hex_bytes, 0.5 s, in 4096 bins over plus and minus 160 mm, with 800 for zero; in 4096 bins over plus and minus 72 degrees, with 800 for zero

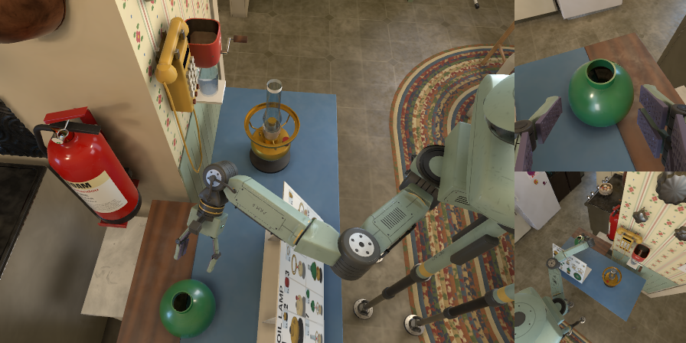R -159 954 272, -30 70 -65, -90 1 43, 80. Base. Camera 1153, 0 87 49, 100 0 0

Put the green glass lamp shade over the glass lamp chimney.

87382D9F385B7EF794562800800800
